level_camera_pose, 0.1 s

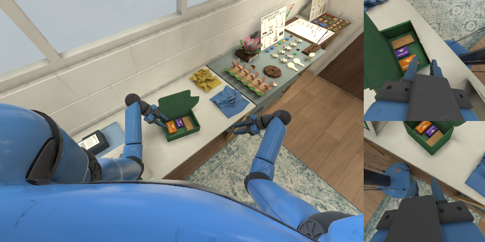R 308 714 359, -62 78 14, 22 0 98, 35. L -104 726 409, 62 78 -11, -21 3 -98, 35. Base. Head 13 60. Camera 930, 0 87 50, 100 0 0
R577679340438578514522500598035 L474681352562578489479503402035 B500500500 E500500

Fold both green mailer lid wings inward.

B501498503 E499500
